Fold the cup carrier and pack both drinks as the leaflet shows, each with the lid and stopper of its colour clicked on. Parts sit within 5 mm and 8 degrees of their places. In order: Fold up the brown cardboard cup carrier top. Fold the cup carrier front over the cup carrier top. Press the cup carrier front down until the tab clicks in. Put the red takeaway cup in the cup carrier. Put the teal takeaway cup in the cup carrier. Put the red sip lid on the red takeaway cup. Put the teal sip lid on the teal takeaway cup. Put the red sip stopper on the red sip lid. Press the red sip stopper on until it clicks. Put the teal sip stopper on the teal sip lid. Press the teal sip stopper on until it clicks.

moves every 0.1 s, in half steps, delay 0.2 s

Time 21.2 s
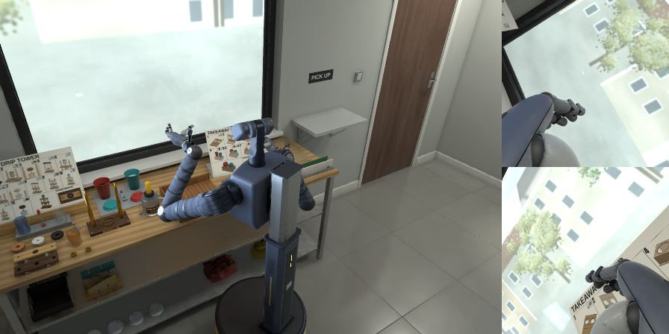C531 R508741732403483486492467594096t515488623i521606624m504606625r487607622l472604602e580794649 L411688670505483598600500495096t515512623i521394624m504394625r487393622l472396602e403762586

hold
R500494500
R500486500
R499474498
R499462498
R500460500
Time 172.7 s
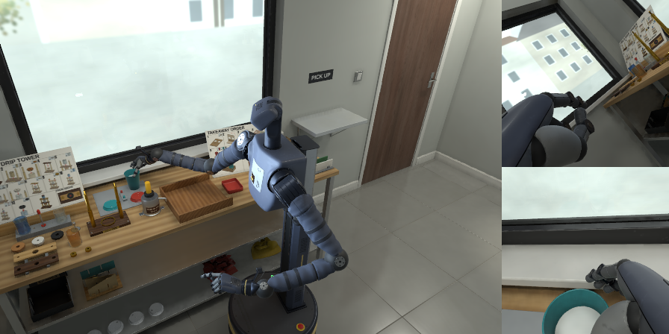C531 R329774697438575476465500594096t515488623i521606624m504606625r487607622l472604602e447754678 L462793500425566508565575486000t533422594i528390621m506460564r490463559l478462554e587759509

hold
R500502500
hold
Rt500513501i500487501m500492500r500492500l500494503
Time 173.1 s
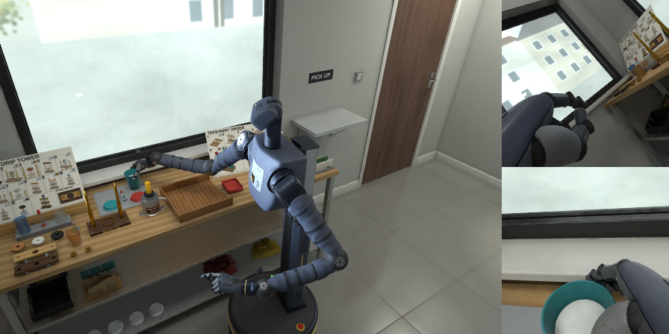C531 R328778697438574476465500594096t515488623i521606624m504606625r487607622l472604602e447754677 L462793500425566508565575486000t533422594i528390621m506460564r490463559l478462554e587759509

Rt500516501i500483501m500488500r500488500l500491505
Rt500515501i500485501m500488500r500488500
Rt500502500i500501500m500488500r500488500l500494503
Rt500505501i500496501m500501500r500494500l500495502
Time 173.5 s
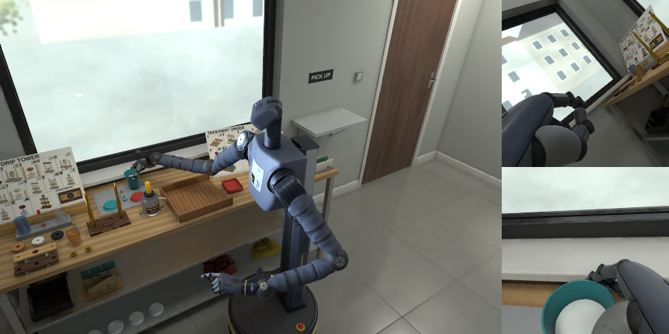C531 R328778697438574476465500594083t515498624i521594625m504599625r487599622l472599605e446754677 L462793500425566508565575486000t533422594i528390621m506460564r490463559l478462554e587759509

Rt500511501i499492501m500503500
Rt500516501i499489501m500502500
hold
Rt500515500i500489500m500498500r500499500l500499501
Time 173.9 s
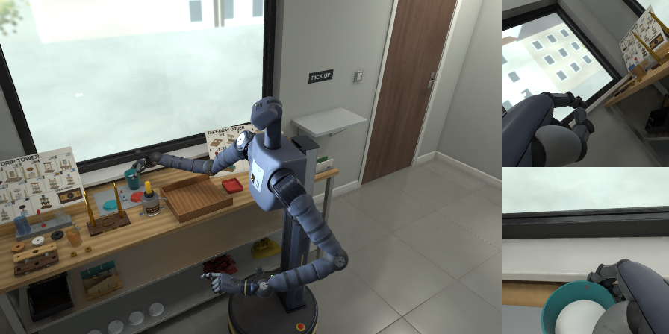C531 R328778697438574476465500594078t515501624i521593625m504595625r488589622l472592608e446754677 L462793500425566508565575486000t533422594i528390621m506460564r490463559l478462554e587759509

hold
Rt501513500
hold
hold
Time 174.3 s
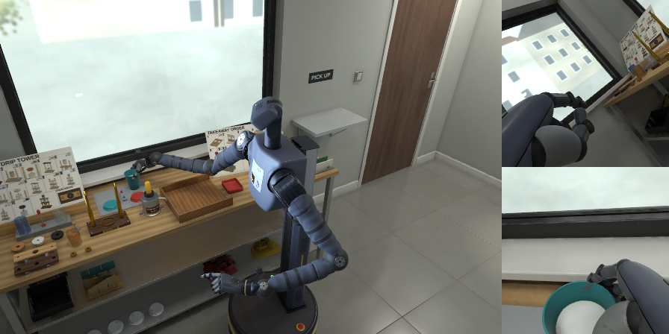C531 R328778697438574476465500594073t515504625i521592625m504593625r488589622l472590609e446754677 L462793500425566508565575486000t533422594i528390621m506460564r490463559l478462554e587759509

R503494501t500513500i500488501m500497500r500498500l500499500
R503486503
R509470507
R518452513t503514500i499488500r500498500
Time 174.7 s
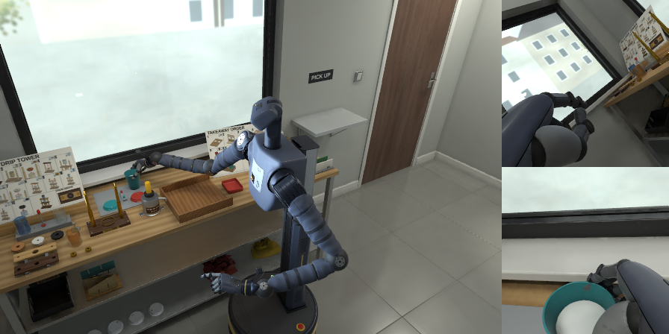C531 R328778697438575476465500594071t515505625i521591625m504593625r488588622l473588610e447754677 L462793500425566508565575486000t533422594i528390621m506460564r490463559l478462554e587759509

R529434521500502500500
R538422528e519492538
R545412534501502502500e521488544
R548408537500504500500e518486542
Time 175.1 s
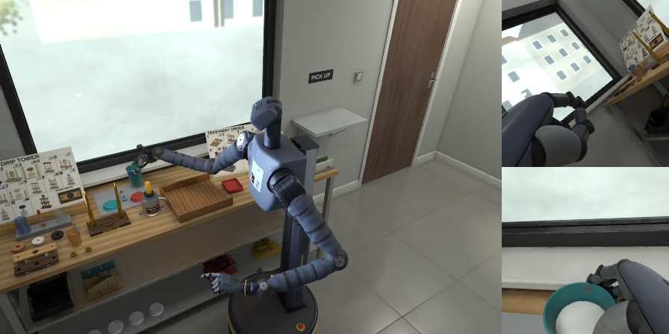C531 R331769700438575477466500594069t514506625i521590626m504591625r488586622l473584611e449754680 L462793500425566508565575486000t533422594i528390621m506460564r490463559l478462554e587759509

R549406539e514480542
R551406539500502500500e513478540
R551404539500504500500e510474537
R551404539e504470535
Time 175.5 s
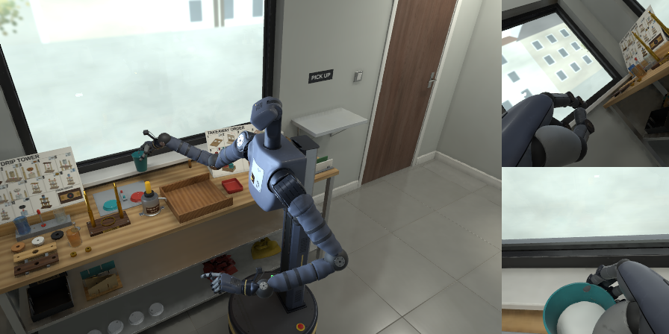C531 R341750708437574478468500595069t514506625i520589625m504591625r488585622l473584611e453751690 L462793501425566508565575486000t533422594i528390621m506460564r490463559l478462554e587759509

R549404539500502500500e503466535
R549406539500504500500e502462533
R552406540
R551406539500502500500
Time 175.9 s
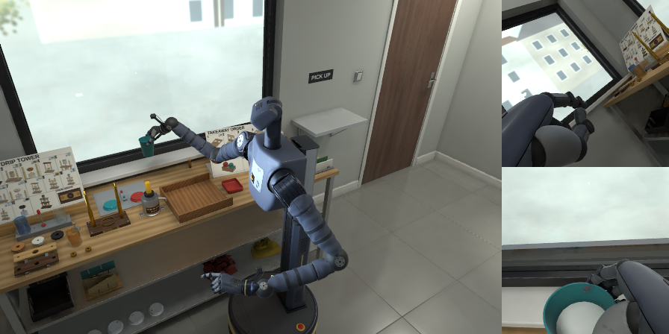C531 R352730716436574480470500595068t515507625i520589625m504591625r488585622l473584611e454745697 L462793500425566508565575486000t533422594i528390621m506460564r490463559l478462554e587759509

R548414536500502500500
R542424531500504500500
R531438525
R523454517
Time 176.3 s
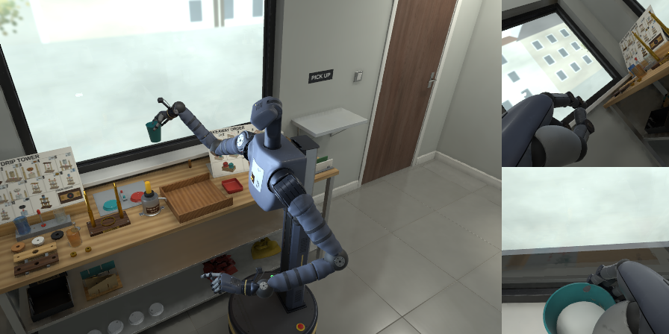C531 R363710725436574481472500596068t515507625i520589625m504591625r488585622l473584610e454736704 L462793500425566508565575486000t533422594i528390621m506460564r490463559l478462554e587759509

R514474510
hold
hold
hold
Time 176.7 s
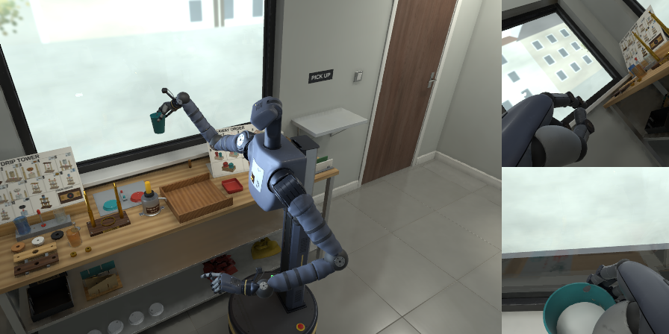C531 R368700729435574482473500596068t515507625i520589625m504591625r488585622l473585610e454730707 L462793500425566508565575486000t533422594i528390621m506460564r490463559l478462554e587759509

hold
hold
hold
hold
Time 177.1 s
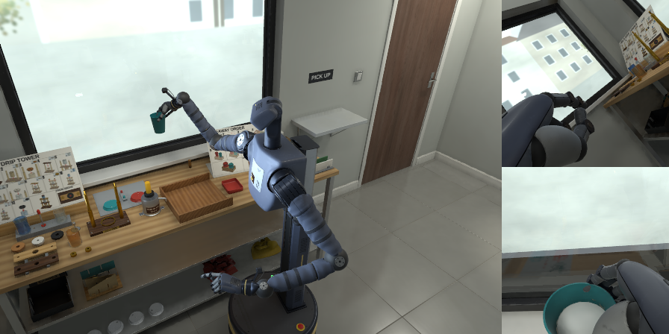C531 R368700729436574482473500596068t515507625i520589625m504591625r488585622l473585610e454730707 L462793500425566508565575486000t533422594i528390621m506460564r490463559l478462554e587759509

hold
B499500499
B495500493
B486500482
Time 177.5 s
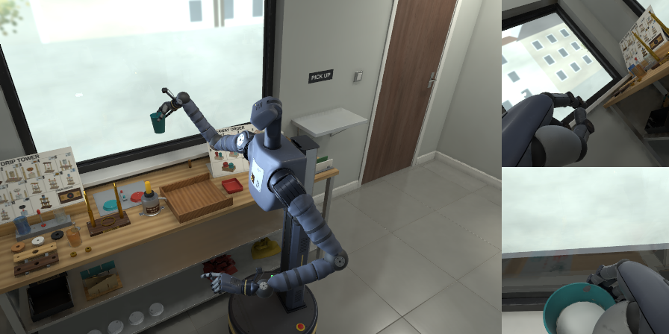C531 R368700729436574482473500596068t515507625i520589625m504591625r488585622l473585610e454730707 L462793500425566508565575486000t533422594i528390621m506460564r490463559l478462554e587759509

R505496502 B476501469
R512494508 L506496504 B466501457
B458502447
R510496503 B451503438
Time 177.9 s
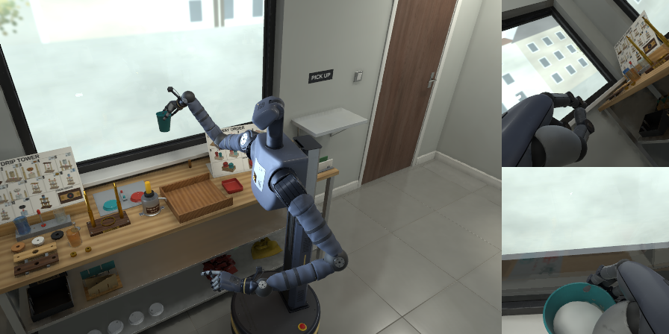C531 R379701738435575486478500598068t515507625i520589625m504590625r488585622l473585610e465730713 L462794506426566512564575483000t533422594i528390621m506460564r490463559l478462554e588759508

R506496500500502500500 L500498500 B445503431
R506496498 B441504428
B440504424
L504500499 B440504424
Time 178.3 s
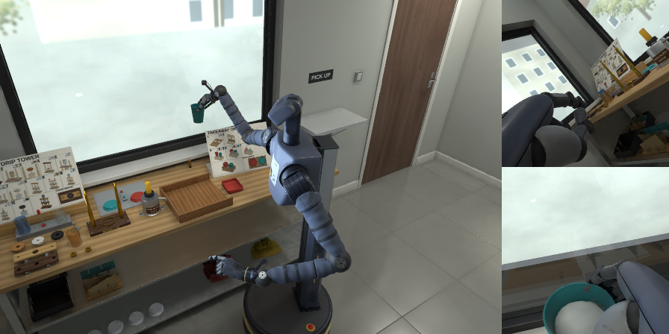C531 R428701771433575498497500600068t515507625i520589625m504591625r488585622l473585610e507730729 L466793527429566525560575472000t533422594i528390621m506460564r490463559l478462554e590759506

B442504428
B445504432
Rt501514499m500499500l499501499 B450503438
B457503448
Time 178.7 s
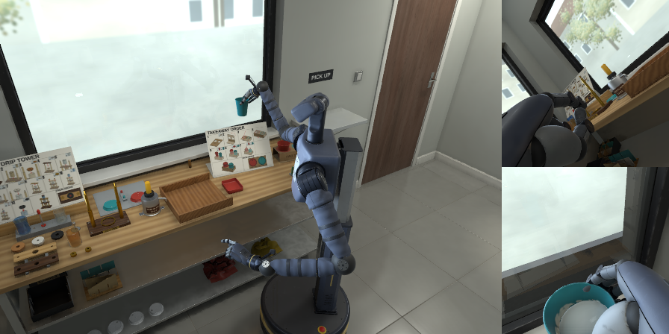C531 R497701798435574513520500598068t515507625i520589625m504591625r488585622l473586610e562730739 L477793552437566540552575459000t533422594i528390621m506460564r490463559l478462554e593759503

B465502457
R493500498 L497502497 B474501469
R490500497 B484501482
R489500498m500498500r500498500l499503498 L495502498
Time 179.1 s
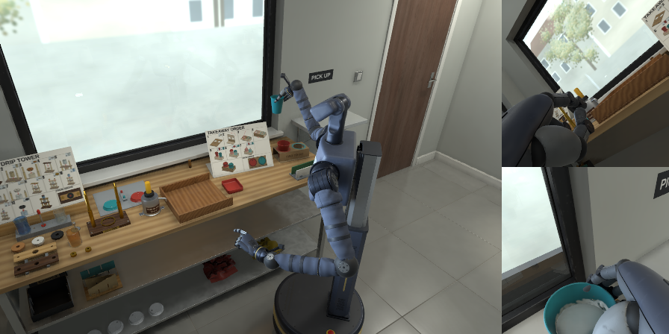C531 R550700807438574524536500593068t514507625i520590625m504591625r488585622l473583611e604730738 L489793568444566550544575450000t533422594i528390621m506460564r490463559l478462554e594759500

L495502498
Ri500489500l499503498
Rt502512500l499503498
Ri500490500l499503498
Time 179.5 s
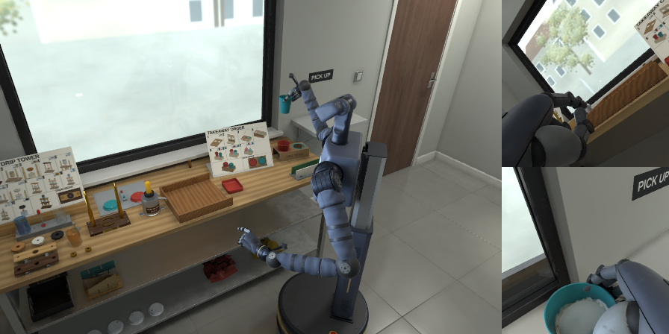C531 R559700807438574526539500592067t514507625i520589625m504590625r488585622l473583611e612730737 L492793569446566552543575449000t533422594i528390621m506460564r490463559l478462554e595759499

Rt501511500l499503498
Rm500499500l499503498
Rt502512500l499503498
Rt502513500l499503498
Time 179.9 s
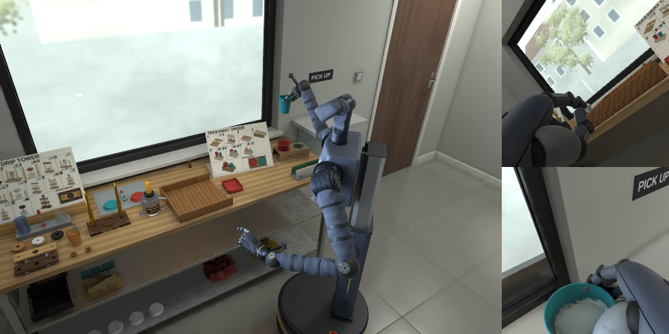C531 R559700807439574526539500592067t514507625i521589625m504590625r488584622l473582611e612730737 L492793569446566552542575449000t533422594i528390621m506460564r490463559l478462554e595759499

hold
Rt502514499i500490500l499504498
Ri500489500l499504498
Rl499504498
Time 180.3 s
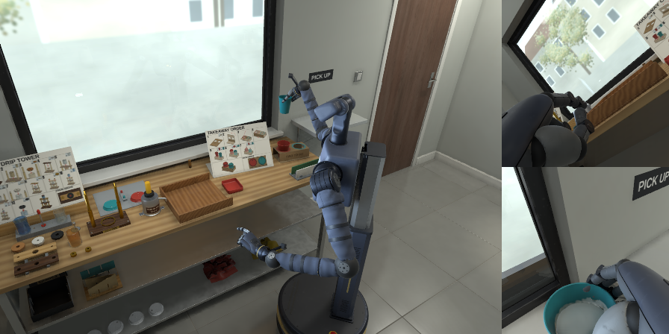C531 R559701807439575526539500592068t514507625i521589625m504590625r488584622l473582611e612730737 L491793570446566552543575449000t533422594i528390621m506460564r490463559l478462554e595759499

R502500499t502513500
R508510499500502500500t502511500i500490500l499503498
R512524498500504500500t501509500i500491500l499503498
R521542499500506500500i500492500m501500500l499503498
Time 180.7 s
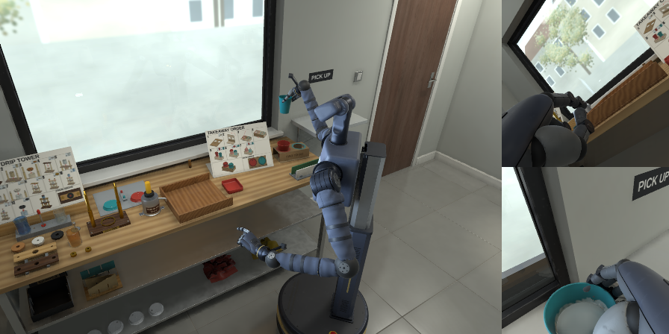C531 R559701807439575526539500592067t514507624i521589625m504590625r488584622l473582611e612730737 L491793570446566552543575449000t533422594i528390621m506460564r490463559l478462554e595759499

R529558498500508500500l499504498
R540578498500510500500l499504498
R546590498500512500500t502511500i500491500m500499500l499504498
R549598499500514500500t502512500l499504498e523572447
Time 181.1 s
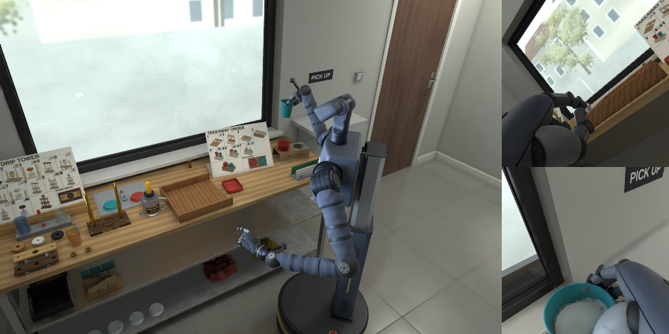C531 R563710807440574529543500590068t514506624i521589625m504590625r488584622l473582611e613738733 L491793570446566552543575449000t533422594i528390621m506460564r490463559l478462554e595759499

R549598499500516500500i500490500l499503498e526566443
R550598496500514500500t502513500l499503498
R548596497500514500500l499503498
R546592498499514498500
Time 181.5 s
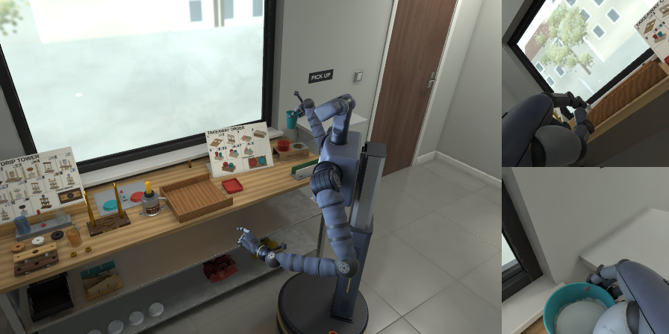C531 R574731807443574535552500585068t514506624i521589625m504590625r488584622l473582611e617754721 L491793570446566552543575449000t533422594i528390621m506460564r490463559l478462554e595759499

R542586497499512498500
R533570498500510500500e516530458
R525552499500508500500
R516530498
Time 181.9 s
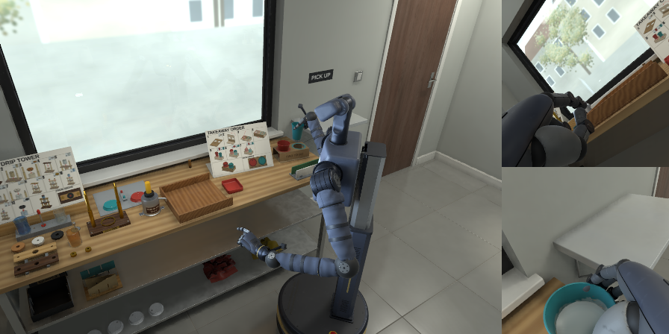C531 R584751807447575540560500580068t514507625i521589625m504590625r488584622l473582611e620765709 L491793570446566552543575449000t533422594i528390621m506460564r490463559l478462554e595759499

R508514499500502500500
hold
hold
R499498498
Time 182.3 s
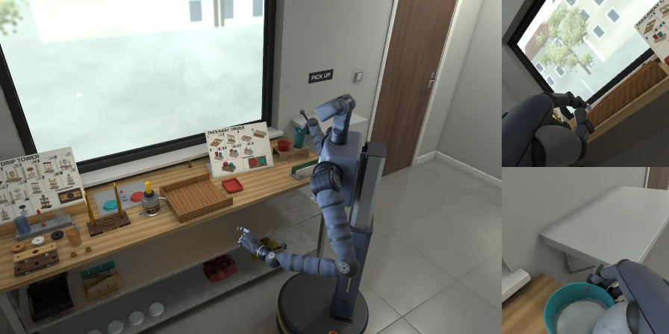C531 R588759807448574542563501577068t514507625i521589625m504590625r488584622l473582611e622768704 L491793570446566552542575449000t533422594i528390621m506460564r490463559l478462554e595759499

hold
hold
R499496498
hold
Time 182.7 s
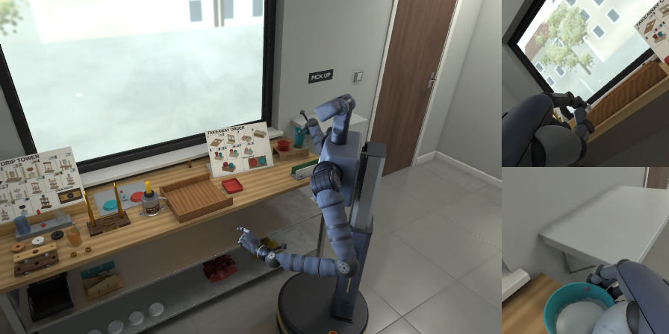C531 R588760807448575542563501577068t514507625i521589625m504590625r488584622l473582611e622768704 L491793570446566552543575449000t533422594i528390621m506460564r490463559l478462554e595759499

hold
hold
R499500498498500501500
R499502498496500500500
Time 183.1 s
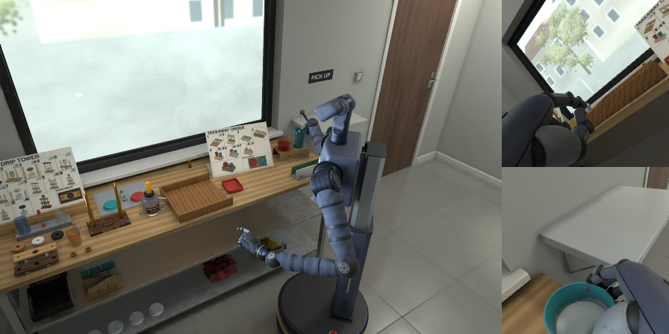C531 R588759807448575542563501577068t514507625i521589625m504590625r488584622l473582611e622768704 L491793570446566552543575449000t533422594i528390621m506460564r490463559l478462554e595759499

R499508498494500500500
R499514498492500501500
R499530498492500501500
R500544500
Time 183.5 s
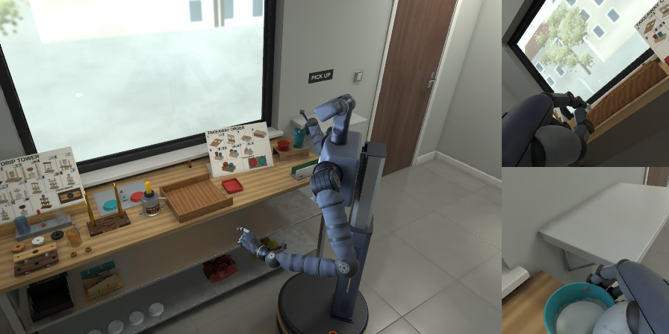C531 R588760807448576540563503577068t514507625i521589625m504590625r488584622l473582611e622768705 L491793570446566552543575449000t533422594i528390621m506460564r490463559l478462554e595759499

R499554498
R499554498e505512479
R502546499
R502534499
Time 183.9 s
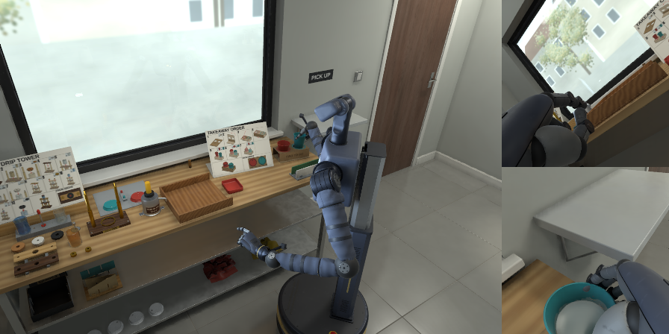C531 R587770807448577537563506577068t514507625i521589625m504590625r488584622l473583611e621770702 L491793570446566552543575449000t533422594i528390621m506460564r490463559l478462554e595759499

R502522499
R499514498
hold
R502500499
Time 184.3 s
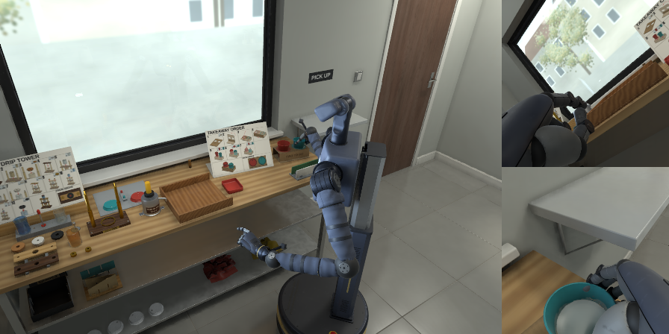C531 R587778807448577537563506577068t514507625i521589625m504590625r488584622l473583611e621771699 L491793570446566552543575449000t533422594i528390621m506460564r490463559l478462554e595759499

R502500499
hold
hold
hold
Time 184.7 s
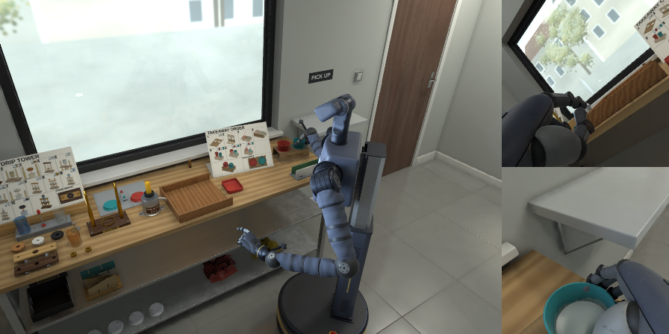C531 R588779807448577537563506577068t514507625i521589625m504590626r488584622l473583611e621772698 L491793570446566552543575449000t533422594i528390621m506460564r490463559l478462554e595759499

R500500500t501506500i499495500l500501500
Rt500501500i500499500m500499500r500499500l500499500
Rt500498500i500502500m500502500r500502500l500501500
Rt500498500i500503500m500503500r500503500l500503499
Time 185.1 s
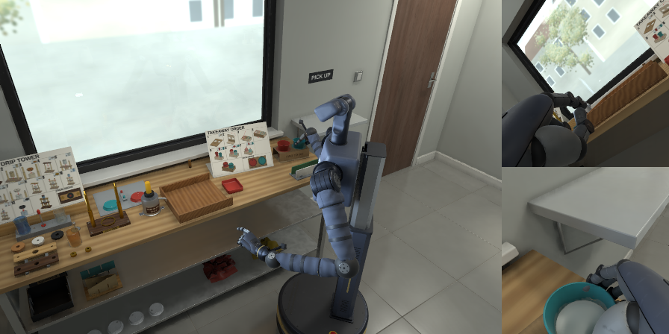C531 R588779806448577537563506577068t514507625i521589625m504590625r488584622l473583611e621772698 L491793570446566552543575449000t533422594i528390621m506460564r490463559l478462554e595759499

Rt500497500i500504500m500505500r500505500l500504499
Rt500492500i500507500m500508500r500512500l500509497
Rt501482498i500513499m500513500r500518500l499515495
Rr500514500l499517493
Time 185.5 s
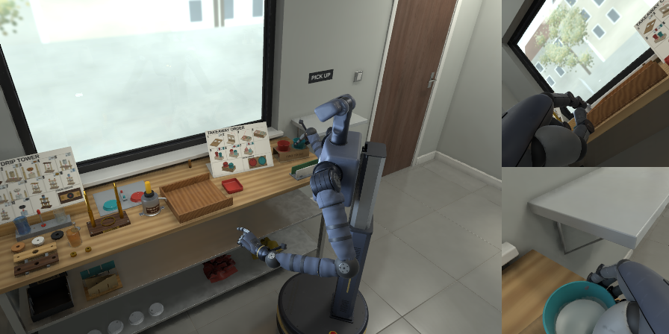C531 R588779806448577537563506577075t514503624i521593625m504593626r488587622l473584611e621772698 L491793570446566552543575449000t533422594i528390621m506460564r490463559l478462554e595759499

Rt501492499r500509500
Rl499508496
hold
hold
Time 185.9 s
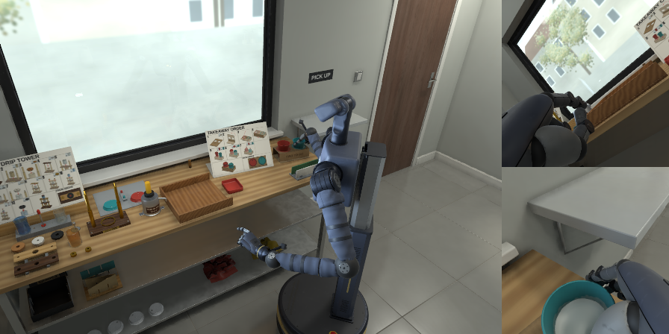C531 R588779807448577537563506577096t515487623i521606624m504606626r487605622l473601604e621772698 L491793570446566552543575449000t533422594i528390621m506460564r490463559l478462554e595759499

hold
hold
hold
hold
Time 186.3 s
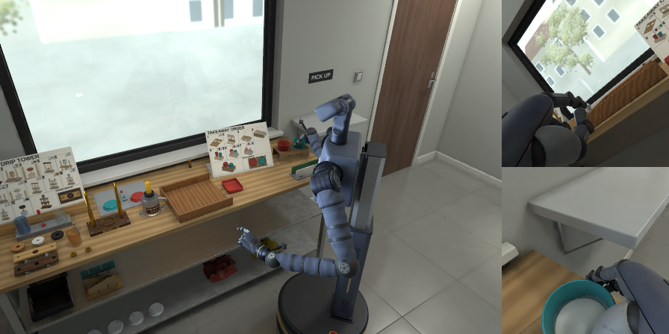C531 R588779807448577537563506577096t515487623i521606624m504606626r487606622l472604602e621772698 L491793570446566552543575449000t533422594i528390621m506460564r490463559l478462554e595759499

hold
hold
hold
hold
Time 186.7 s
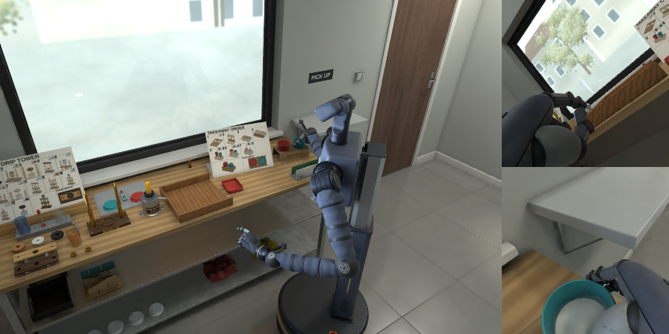C531 R588779807448577537563506577096t515487623i521606624m504606626r487606622l472604602e621772698 L491793570446566552543575449000t533422594i528390621m506460564r490463559l478462554e595759499

hold
hold
R500496500
R500486500
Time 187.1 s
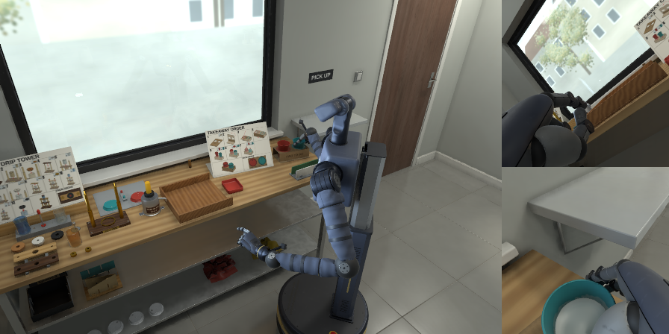C531 R588779807448577537563506577096t515487623i521606624m504606626r487606622l472604602e621772698 L491793570446566552543575449000t533422594i528390621m506460564r490463559l478462554e595759499

R503470497
R510454492
R514450491
R514456491
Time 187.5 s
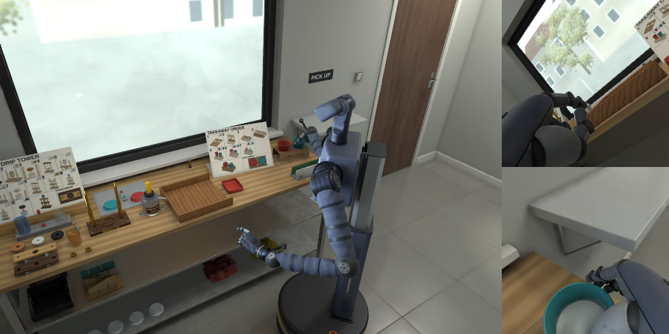C531 R588776806448577537563506577096t515487623i521606624m504606626r487606622l472604602e621771699 L491793570446566552543575449000t533422594i528390621m506460564r490463559l478462554e595759499

R509472495
hold
R500498500
hold
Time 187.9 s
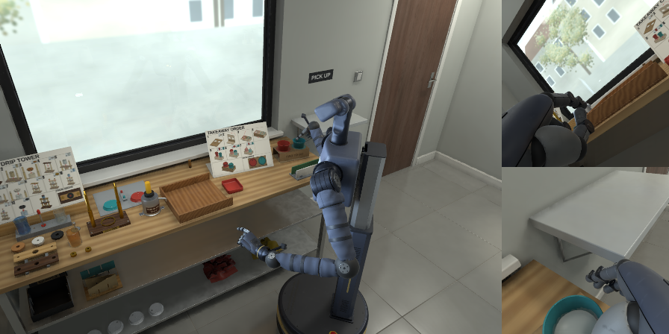C531 R590767804448577537563506577096t515487623i521606624m504606626r487606622l472604602e623770701 L491793569446566552542575449000t533422594i528390621m506460564r490463559l478462554e595759499

hold
hold
hold
hold
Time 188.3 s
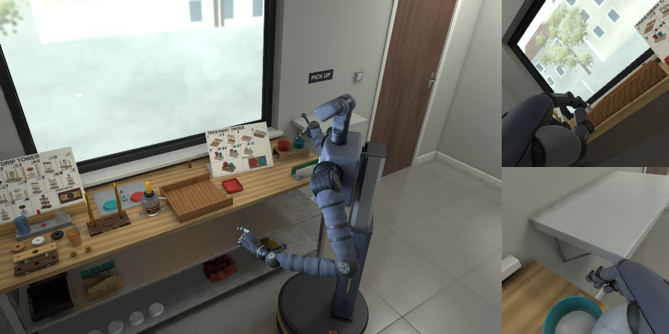C531 R590767804448577537563506577096t515487623i521606624m504606626r487606622l472604602e623770701 L491793570446566552543575449000t533422594i528390621m506460564r490463559l478462554e595759499

hold
hold
hold
hold
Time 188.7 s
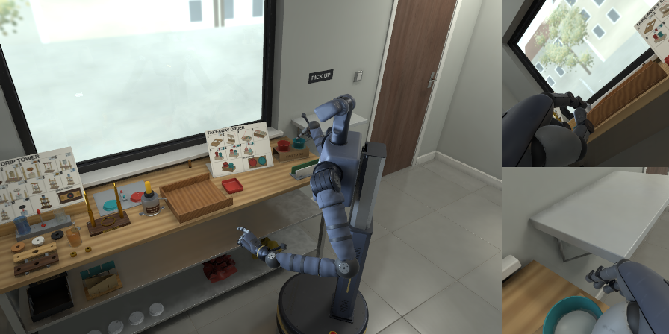C531 R590767804448577537563506577096t515487623i521606624m504606626r487606622l472604602e623770701 L491793570446566552543575449000t533422594i528390621m506460564r490463559l478462554e595759499

hold
hold
hold
hold
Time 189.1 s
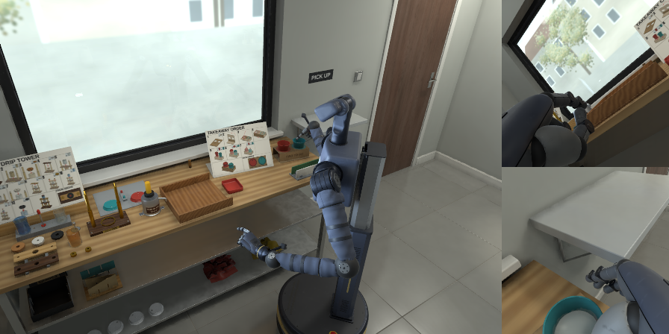C531 R590767804448577537563506577096t515487623i521606624m504606626r487606622l472604602e623770701 L491793570446566552543575449000t533422594i528390621m506460564r490463559l478462554e595759499

hold
hold
hold
hold
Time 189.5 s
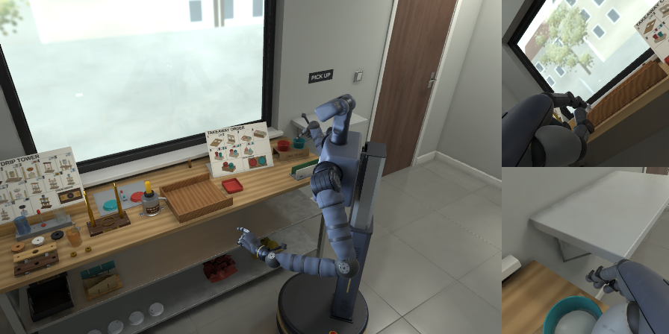C531 R590767804448577537563506577096t515487623i521606624m504606626r487606622l472604602e623770701 L491793570446566552543575449000t533422594i528390621m506460564r490463559l478462554e595759499

hold
hold
hold
hold
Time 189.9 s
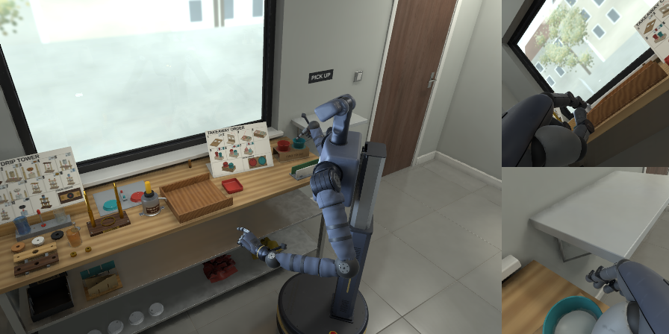C531 R590767804448577537563506577096t515487623i521606624m504606626r487606622l472604602e623770701 L491793570446566552543575449000t533422594i528390621m506460564r490463559l478462554e595759499

hold
hold
hold
hold
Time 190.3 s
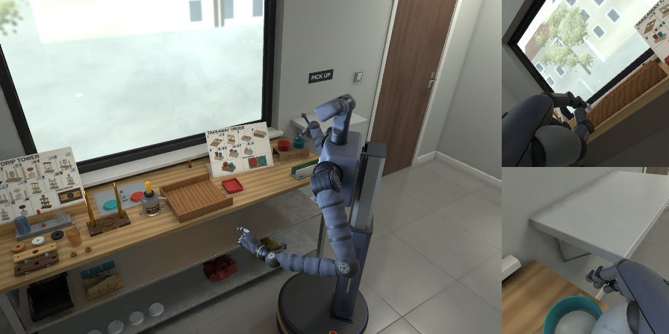C531 R590767804448577537563506577096t515487623i521606624m504606626r487606622l472604602e623770701 L491793570446566552543575449000t533422594i528390621m506460564r490463559l478462554e595759499

hold
hold
hold
hold
